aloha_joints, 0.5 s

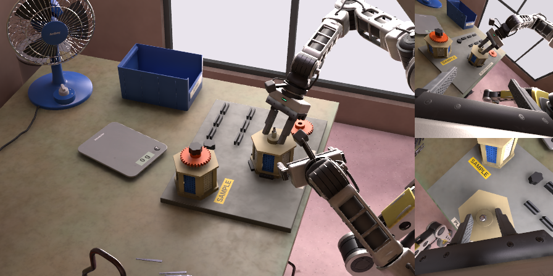R joints 66 75 -77 129 -112 58 23, 410 -229 822, 40 27 -87, 55 -83 -1, 48. L joints 48 39 -28 110 -74 81 -22, 407 69 986, -4 -87 -50, -98 -7 21, 110. Torso joints 311. Base. Camera 774 1216 2006, -10 -77 -63, -99 13 -1
[0.842, 0.680, -0.490, 1.927, -1.290, 1.408, -0.386, 1.00, 1.146, 1.309, -1.340, 2.245, -1.956, 1.021, 0.406, 0.43, 0.311, 0.000, 0.000, 0.000]

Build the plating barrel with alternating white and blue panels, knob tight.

[0.842, 0.680, -0.489, 1.927, -1.290, 1.409, -0.387, 1.00, 1.122, 1.570, -1.318, 2.350, -1.862, 0.959, 0.326, 0.43, 0.311, 0.000, 0.000, 0.000]
